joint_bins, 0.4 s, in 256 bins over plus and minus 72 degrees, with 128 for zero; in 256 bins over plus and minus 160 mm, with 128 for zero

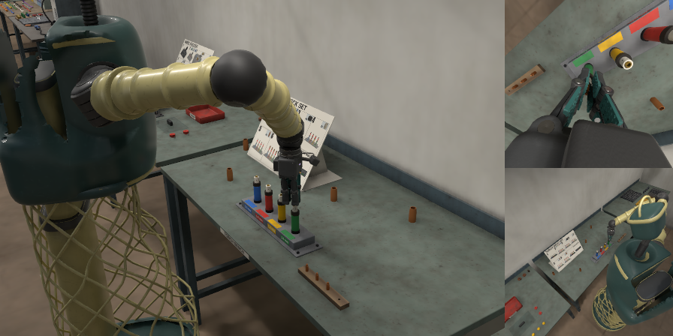R joints 116 51 40 125 87 57 97, 579 -251 155, 0 0 -100, 48 88 0, 8. Torso joints 824. Base. Camera 253 -1682 957, 13 89 -43, 98 -17 -5

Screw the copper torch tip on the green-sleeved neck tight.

127 127 129 127 129 128 179 0 128 128 128 128
